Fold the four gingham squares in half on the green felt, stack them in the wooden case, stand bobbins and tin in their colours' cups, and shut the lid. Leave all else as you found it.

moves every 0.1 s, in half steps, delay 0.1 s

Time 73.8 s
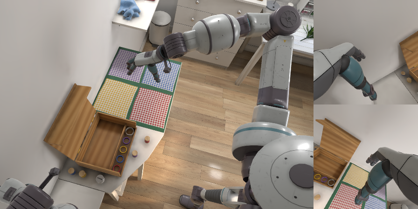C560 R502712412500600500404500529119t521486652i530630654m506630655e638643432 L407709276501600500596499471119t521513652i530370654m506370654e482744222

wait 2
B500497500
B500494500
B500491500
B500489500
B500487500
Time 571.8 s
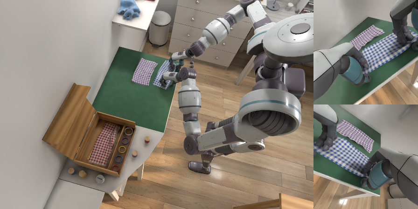C560 R565827521502600499406502533015t521540653i530577654m506574655e674717569 L549828478502600499592498460018t522461653i530422655m506423654e584804357

Rt500504500m500495500 Lt500496500i500505500m500504500
R500502500499502499500t500504500m500495500 Li500505500m500504500
Rt500504500m500495500 Lt500496500i500506500m500504500
R500504500t500504500m500494499 Lt500496500i500506499m500505500
Rt500504500m500494499 Li500507499m500505500
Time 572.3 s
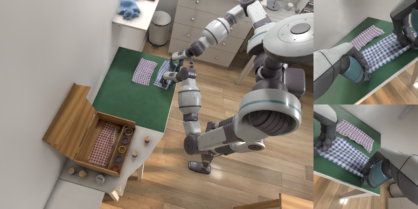C560 R565827521503600499406503534007t522545653i530577654m506567655e674717569 L549828478502600500592498460008t522456653i530427655m506428654e584804357

Rt500504500m500494500 Lt499496500i500507499m500505500
Rt500504500 Lt499496500i500505500m500499500
Rt500505500 Li500505500m500499500
Rt500505500m500500499 L503506500t500496500i500505500
Rt500507499 Lt500496500i500506499
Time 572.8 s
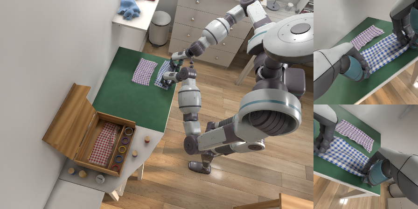C560 R565827521503600499406503534000t522549654i530577654m505562655e674717569 L549828478502600499592498460000t521451653i530434655m506430654e584804357

Rt500505498i500499500m501497499 Lt500495500i500502499
Rt500507497i500496499m501495499 Lt500494499
Rt500510496i500494499m501494498 Lt501495499i499505499m500501500
Lt501493497i499509497m500502499
Ri500497499 L500504500t502490496i499511497m500503499
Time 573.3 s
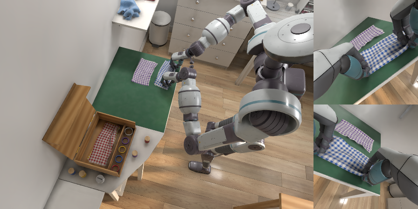C560 R565827521503600499406503534000t523552653i530574654m506562655e674717569 L549828478502600500592498460000t521449654i530435655m506431654e584804357

L500506500
hold
Lm500501500
Lt502490497
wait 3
R500506500
L501506499
hold
R501504499
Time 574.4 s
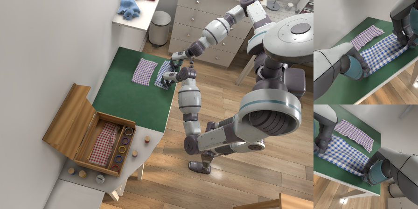C560 R565827521503600499406503534000t523553653i530574654m506562655e674717569 L549828478502600500592498460000t520448653i530436655m506434653e584804357

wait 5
L500498500
L503496500499502499500
L503494500499502499500
L503492500
L500492500499500499500
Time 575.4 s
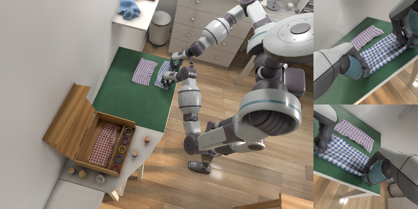C560 R565827521503600499406503534000t523553653i530574654m506562655e674717569 L550827478502600499591497460000t520448653i530436655m506434653e584804358

hold
hold
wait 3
Lt502495499i500502499m500499501
Lt501499499i501496500m500497501
L501502501t501508500i501490500m500491501
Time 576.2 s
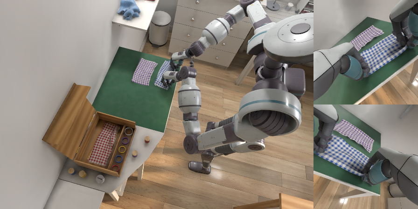C560 R565827521503600499406503534000t523553653i530574654m506562655e674717569 L550826478503600499591497460000t520448653i530435655m506433654e584804358

Lt501515500i500486501m500486501
Lt501518500i500483501m500487500
L500500500i500490499
Lt500506500
Li499500499
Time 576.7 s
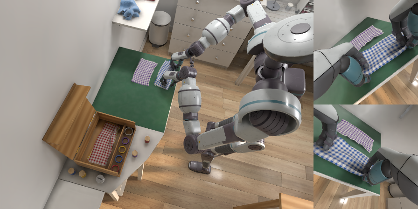C560 R565827521503600499406503534000t523553653i530574654m506562655e674717569 L550826478503600499591497460028t521466653i530418655m506418654e584804358

hold
L500500500
L501500499
L504500499
L504500499
L504498499
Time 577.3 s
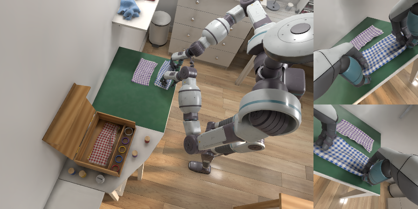C560 R565827521503600499406503534000t523553653i530574654m506562655e674717569 L550826478503600499591497460028t521467653i529418655m506417654e584804358

L503498500
L503500500
L503500500
hold
hold
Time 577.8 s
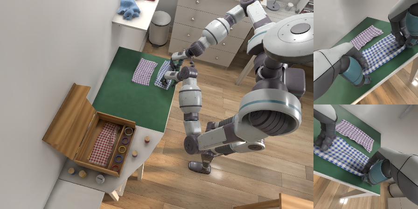C560 R565827521503600499406503534000t523553653i530574654m506562655e674717569 L551826478503600499591497460028t521467653i529418655m506417654e585804358

L500504500
L501508501
L501510501501500501500
L500508500
hold
L500502500
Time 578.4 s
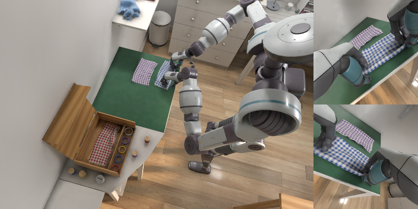C560 R565827521503600499406503534000t523553653i530574654m506562655e674717569 L551827478502600499591498459028t521467653i529418655m506417654e585805357

hold
R501504501
hold
L500502500
R500504500 L500504500
L500506500
hold
L500506500
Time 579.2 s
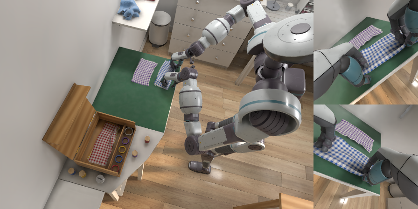C560 R565827521503600499406503534000t523553653i530574654m506562655e674717569 L551828478502600499591498460028t521467653i529418655m506418654e585805357

Li501499500
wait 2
L499504501m500500501
L497504503
L494504503
L493504504499498499500
L493504504
L492504503499500499500i500498500m500497501
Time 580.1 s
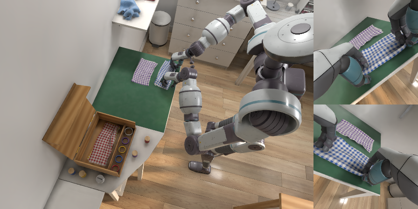C560 R565827521503600499406503534000t523553653i530574654m506562655e674717569 L550828478502600499592498460027t521467653i530419654m506420654e585804358

L492504503
L492504503
L492504503i499497501m500496502
L492504503
L492504503m500495502
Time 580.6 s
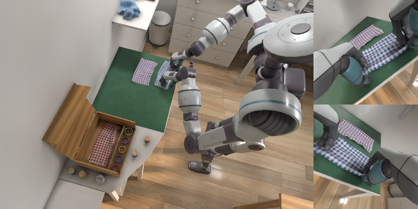C560 R565827521503600499406503534000t523553653i530574654m506562655e674717569 L549828479503600499592497460027t521467653i530419654m506420654e584804359

hold
Lm500495501
Lm500495501
Li501497501
hold
Lm500496502
hold
R499502501
R500502500500500500500 Li500496500m500497501
hold
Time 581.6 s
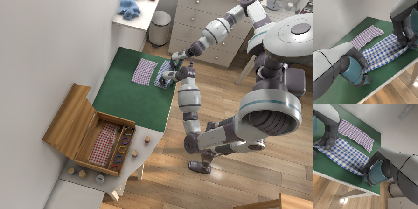C560 R565827521503600499406503534000t523553653i530574653m506562655e674717569 L548828479503600499592497460029t521467653i530418655m506417655e584804359

R500500500501500501500 Lm499497501
R500496500500500503500
R500490500500500503500 Li500498501m499497502
R499486499501498504500
R496482499
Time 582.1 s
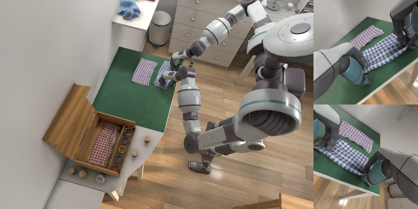C560 R565825520501600500406501534000t523553653i530574653m506562655e675716569 L548828479502600499592497460029t521467653i530417655m505417655e584804359

R496482499 Lm500498501
R493478499 Li500499500
R493478499
R491478497
R493480499
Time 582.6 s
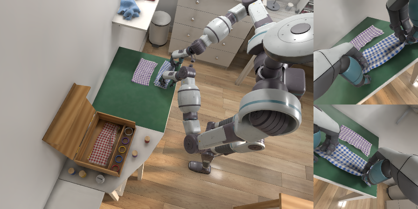C560 R563820520500600500406500533000t523553653i530574653m506562655e676714569 L548828479502600499592497460029t521467653i530417655m506418655e584804359

R491478497 Li500499500
R491478497 Lm500497501
R491480497 Li500500501
R493482499
R494484497
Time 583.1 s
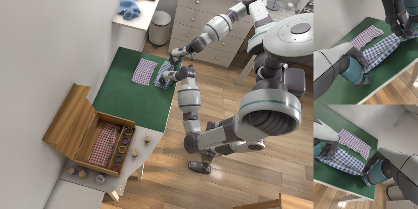C560 R561815519500600500406500533000t523553653i530574653m506562655e676713569 L548828479502600499592497460029t521467653i530418655m506417655e584804359

R494488497
R496492499
R497494500 Li500499500m501499501
hold
hold
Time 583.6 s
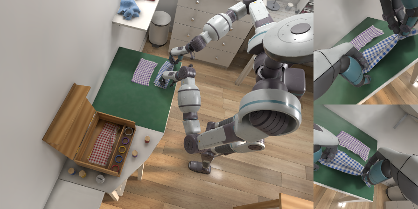C560 R561812519500600500406500533000t523553653i530574653m506562655e676713569 L548828479502600499592497460029t521467653i530418655m506417655e584804359

Li500499499m500499500
hold
hold
Lm499500501
L500500500500500500500t500503500i500497500m499497501
L500500500501500501500i500496501m499495501
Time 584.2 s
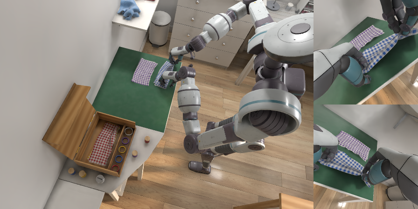C560 R561812519500600500406500533000t523553653i530574653m506562655e676713569 L548828479502600499592497460029t521467653i530417654m506417654e584804359

L500502497504500504500t500503500m500494500
L501500496509500508500i500499500
L504496496512500511500
L506492497516500518500m500500501
L506490497519500521500m500502500
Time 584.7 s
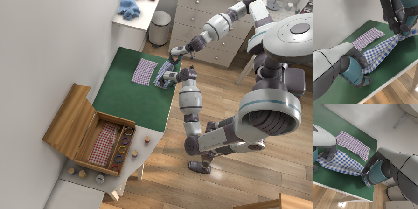C560 R560812519500600500406500533000t523553653i530574653m506562655e676713569 L548827479496600505591506460037t521470653i530414654m506411655e586805354

L507492498522500524500
L508494497523502525500m500502499e517506450
L508496497525502524500e516504449
L507496501523504519500
L509498508522504515500
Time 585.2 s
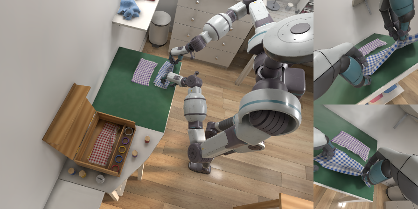C560 R561812519500600500406500533000t523553653i530574653m506562655e676713569 L549825480476594524587532463036t521470653i530414654m506413654e591807342

L510500513521506512500
R500502500 L512500517520506511500
L512502520519506510500
L510502521517506508500
L507502518513504507500
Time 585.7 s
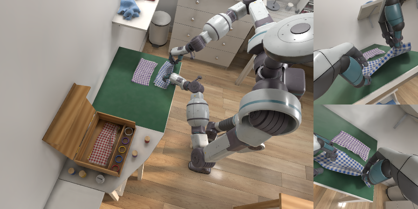C560 R560812519500600500406500533000t523553653i530574653m506562655e675713569 L551824484468586540581547465036t521470653i530414654m506414654e595808338

L506500514510504504500
L506500511506502503500
Le496500499
hold
hold
